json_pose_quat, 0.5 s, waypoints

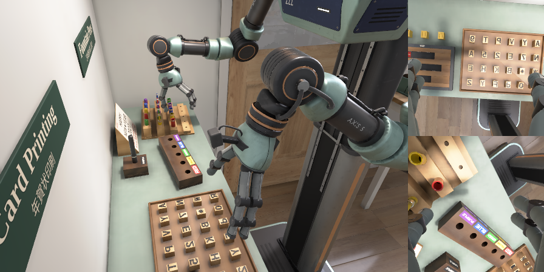R 373 -328 143, -25 14 -96, -82 49 28, 99, tips 0 -63 146, 12 53 147, -12 52 147. L 402 265 268, 37 0 -93, 0 -100 0, 126, tips 0 75 145, 12 -74 147, -12 -74 147. Base. Camera 527 576 625, -22 -80 -56, -96 27 0
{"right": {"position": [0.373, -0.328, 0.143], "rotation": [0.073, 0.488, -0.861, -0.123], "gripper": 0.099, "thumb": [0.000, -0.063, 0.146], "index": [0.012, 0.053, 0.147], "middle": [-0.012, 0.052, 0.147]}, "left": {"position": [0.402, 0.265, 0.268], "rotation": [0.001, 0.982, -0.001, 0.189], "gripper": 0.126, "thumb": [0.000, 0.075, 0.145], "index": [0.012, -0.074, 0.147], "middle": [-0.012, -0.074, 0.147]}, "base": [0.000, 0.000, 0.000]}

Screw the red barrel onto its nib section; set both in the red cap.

{"right": {"position": [0.430, -0.370, 0.134], "rotation": [0.051, 0.502, -0.859, -0.085], "gripper": 0.060, "thumb": [0.000, -0.045, 0.145], "index": [0.012, 0.030, 0.147], "middle": [-0.012, 0.029, 0.147]}, "left": {"position": [0.403, 0.265, 0.268]}}
